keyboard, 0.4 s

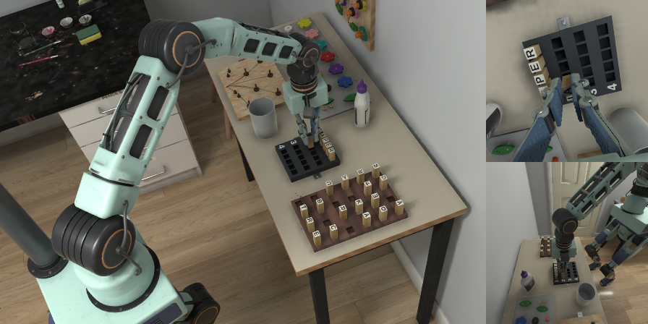R -5 1053 936, 0 100 -1, -95 -1 -30, 13. Base. Camera 1126, -13 76 63, 99 17 0

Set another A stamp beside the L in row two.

> d1 f6 x6
